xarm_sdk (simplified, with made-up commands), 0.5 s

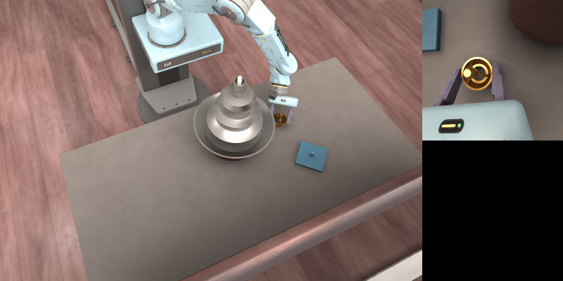R 597 220 28, 61 -45 -65, -59 -80 0, 55. Base. Camera 1092 -260 991, -45 21 -87, 41 91 1
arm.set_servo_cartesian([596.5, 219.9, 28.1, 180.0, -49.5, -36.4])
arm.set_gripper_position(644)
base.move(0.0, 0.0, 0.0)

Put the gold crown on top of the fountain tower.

arm.set_servo_cartesian([596.3, 220.0, 28.1, 179.9, -49.5, -36.3])
arm.set_gripper_position(496)
